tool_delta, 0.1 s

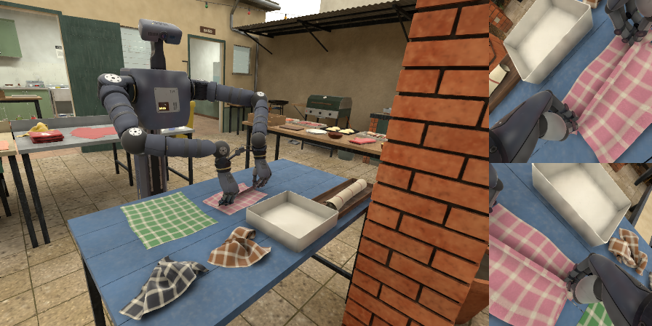R -61 489 944, -32 91 26, 72 42 -56, 0, tips 14 50 120, 21 57 126, 2 56 126, -12 49 122, -27 51 109. L 75 489 1115, -24 91 34, -53 -42 74, 0, tips 16 -41 124, 22 -54 127, 4 -50 126, -13 -47 122, -28 -49 109. Base. Camera 529, 1 32 95, 100 -4 0

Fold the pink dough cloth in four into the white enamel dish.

R497505502500499500500t506526483i499476489m503488494r500501500l499501500 L496497503499500500500t506461477i496527487m501512493r500500500l500499500 B500500500
